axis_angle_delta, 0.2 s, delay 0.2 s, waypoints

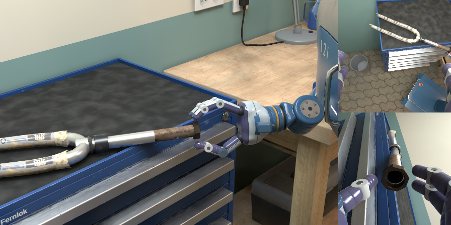R 361 -240 985, 97 23 -3, 8 -23 97, 47, tips 0 -32 145, 12 31 146, -12 31 147. L 572 193 1416, 35 -58 -74, -83 -56 4, 126, tips 0 75 145, 12 -74 147, -12 -74 147. Camera 400 717 1474, 2 -91 -42, -100 -2 -2

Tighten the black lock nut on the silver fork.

right position: 0.0 0.1 0.1; rotation: -0.97 -0.23 0.03 48.2; gripper: 4.7; index: 0.0 0.0 0.0; middle: 0.0 0.0 0.0
left position: 0.0 0.1 0.0; rotation: -0.14 -0.69 0.71 0.5
